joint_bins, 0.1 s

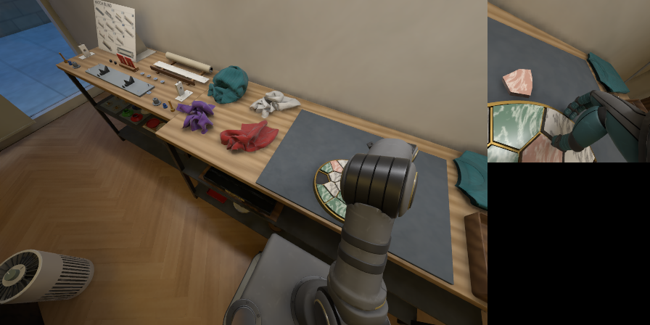R joints -35 39 -48 98 13 31 41, 554 -72 46, -4 11 -99, 64 -76 -11, 39, tips 12 14 105, 18 65 105, 4 66 105. Torso joints 475. Base. Camera 2 196 636, 49 29 -82, 51 -86 0

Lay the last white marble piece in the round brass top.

128 128 128 128 128 128 128 139 128 128 128 128 128 128 128 128 128 128 128 128 128
